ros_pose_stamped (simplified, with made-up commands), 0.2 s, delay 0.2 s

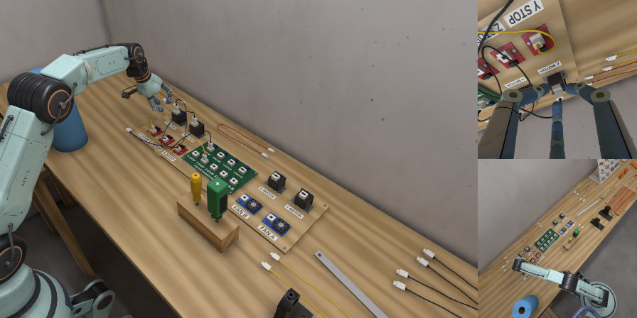R 635 245 977, 39 2 -92, 73 60 33, 29, tips 0 -22 147, 20 11 147, -20 11 147. Base. Camera 61 -661 1679, 55 48 -69, 68 -73 4
pose: {position: {x: 0.6346, y: 0.2452, z: 0.9775}, orientation: {x: 0.438, y: 0.877, z: 0.100, w: 0.173}}
gripper: {position: 0.0291}
thumb: {thumb_x: 0.0000, thumb_y: -0.0222, thumb_z: 0.1468}
index: {index_x: 0.0197, index_y: 0.0114, index_z: 0.1467}
middle: {middle_x: -0.0197, middle_y: 0.0112, middle_z: 0.1467}
base: {forward: 0.0000, left: 0.0000, turn_left: 0.000}

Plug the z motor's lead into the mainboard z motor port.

pose: {position: {x: 0.6188, y: 0.2544, z: 0.9742}, orientation: {x: 0.299, y: 0.937, z: 0.067, w: 0.166}}
gripper: {position: 0.0334}
thumb: {thumb_x: 0.0000, thumb_y: -0.0251, thumb_z: 0.1469}
index: {index_x: 0.0216, index_y: 0.0124, index_z: 0.1467}
middle: {middle_x: -0.0217, middle_y: 0.0122, middle_z: 0.1467}
base: {forward: 0.0001, left: -0.0001, turn_left: 0.000}
